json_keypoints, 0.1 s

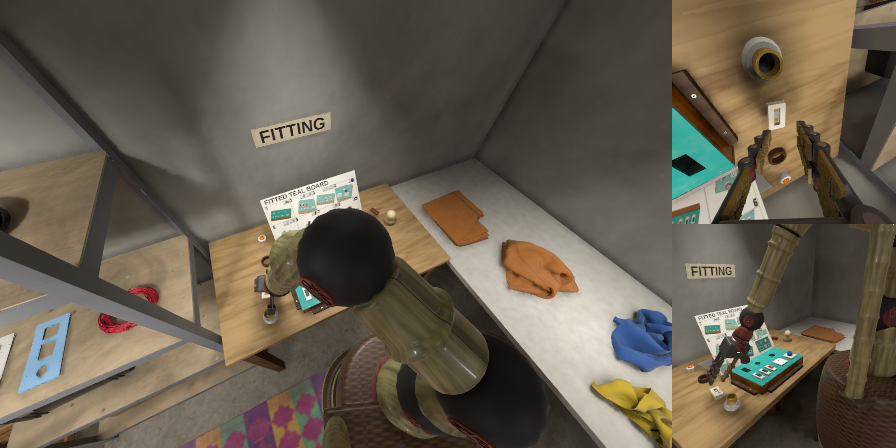R 389 431 86, 33 39 -86, -14 92 37, 41. Base. Camera 45 187 914, 60 -5 -80, -8 -100 0
{"arm": {"points": [349.8, 383.9, 188.9, 393.5, 402.7, 74.6, 385.2, 458.9, 97.0]}, "base": [0.0, 0.0, 0.000]}

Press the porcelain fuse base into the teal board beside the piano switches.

{"arm": {"points": [361.5, 402.6, 188.8, 394.6, 403.1, 67.8, 386.9, 472.8, 88.0]}, "base": [0.1, 0.0, 0.000]}
